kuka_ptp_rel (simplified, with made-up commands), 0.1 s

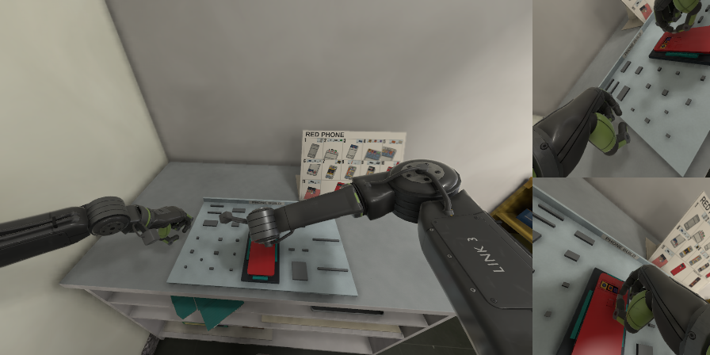R joints 95 8 -112 104 -127 81 -65, 457 30 46, 0 1 -100, 99 -16 0, 1, tips 17 34 106, 18 57 108, 6 44 69, -10 41 61, -22 40 55. L joints 107 81 -123 123 68 -40 25, 421 300 71, 0 0 -100, -90 43 -1, 5, tips 17 -32 107, 18 -61 108, 6 -43 75, -10 -40 67, -21 -39 60. Torso joints 377. Base. Camera 109 9 559, 79 5 -61, 7 -100 0

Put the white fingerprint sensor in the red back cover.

R: PTP_REL {A1 0.01, A2 0.04, A3 -0.32, A4 0.53, A5 -0.75, A6 -1.07, A7 -1.19}
R: GRIP(0.0)
L: GRIP(5.4)
